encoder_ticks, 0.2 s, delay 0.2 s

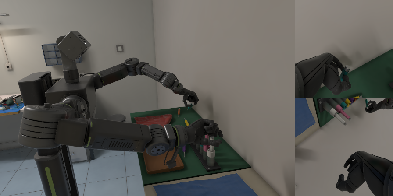R joints 8 109 -24 111 -52 -22 68, 560 -483 242, 84 -54 -4, 54 84 2, 13, tips 14 22 91, 14 57 92, 6 37 63, -8 34 55, -18 33 50. L joints 106 23 -109 87 60 -57 88, 653 36 138, 17 -18 -97, -98 -12 -15, 5, tips 14 -25 91, 16 -48 91, 5 -37 53, -8 -35 47, -18 -35 43. Torso joints 661. Base. Camera 288 -980 564, 11 94 -32, 99 -14 -7
2137,3285,1772,3312,1457,1799,2824,13,14,22,91,14,57,92,6,37,63,-8,34,55,-18,33,50,3250,2308,813,3032,2733,1405,3049,5,14,-25,91,16,-48,91,5,-37,53,-8,-35,47,-18,-35,43,661,0,0,2048

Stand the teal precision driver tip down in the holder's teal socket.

2137,3285,1772,3312,1458,1800,2824,13,14,21,91,14,57,92,6,37,62,-8,34,55,-18,33,49,3216,2216,914,3066,2596,1365,3413,0,14,-28,88,17,-43,88,5,-37,53,-9,-35,48,-18,-35,43,661,0,0,2048
